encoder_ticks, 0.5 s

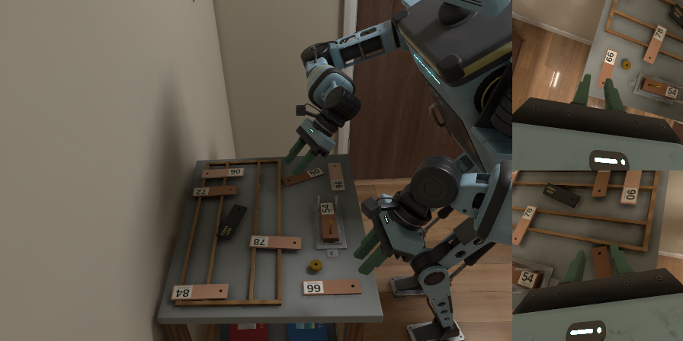R joints 101 16 -87 114 -152 86 79, 514 41 54, 67 22 -71, 31 -95 -1, 46. L joints 134 98 -100 132 -106 70 37, 431 439 123, 50 0 -87, 0 -100 0, 26. Torso joints 360. Base. Camera 607 932 754, 1 -78 -62, -99 6 -9
3192,2225,1059,3341,315,3024,2942,46,3577,3163,907,3549,837,2841,2465,26,360,0,0,2048

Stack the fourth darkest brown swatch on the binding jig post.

3191,2225,1050,3330,308,3010,2945,46,3577,3163,909,3549,838,2842,2465,26,360,0,0,2048
